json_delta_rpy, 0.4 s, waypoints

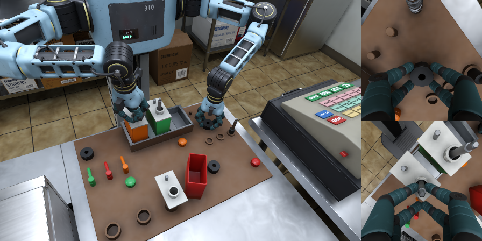R 392 -128 170, -8 12 -99, 71 70 2, 8, tips 19 -12 130, 19 12 130, -19 6 128, -19 -6 128. L 421 166 31, 0 0 -100, 71 70 0, 28, tips 19 23 130, 19 -21 130, -19 -21 130, -19 21 130. Base. Camera 862 -257 703, -55 36 -75, 46 88 9

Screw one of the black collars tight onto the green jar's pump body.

{"right": {"position": {"x": 0.6, "y": -1.2, "z": 0.9}, "grip": 0.14, "thumb": {"thumb_x": 0.0, "thumb_y": -4.0, "thumb_z": 0.0}, "index": {"index_x": 0.0, "index_y": 4.0, "index_z": 0.0}, "middle": {"middle_x": 0.0, "middle_y": 4.0, "middle_z": 0.0}, "ring": {"ring_x": 0.0, "ring_y": -4.0, "ring_z": 0.0}}, "left": {"position": {"x": -0.2, "y": 0.0, "z": -3.2}, "rotation": {"roll": -0.1, "pitch": -0.1, "yaw": 0.0}, "grip": 0.00, "thumb": {"thumb_x": 0.0, "thumb_y": -17.5, "thumb_z": -5.3}, "index": {"index_x": 0.0, "index_y": 27.8, "index_z": -11.4}, "middle": {"middle_x": 0.0, "middle_y": 26.4, "middle_z": -10.5}, "ring": {"ring_x": 0.0, "ring_y": -27.8, "ring_z": -11.4}}, "base": {"forward": 0.0, "left": -0.1, "turn_left": 0.0}}
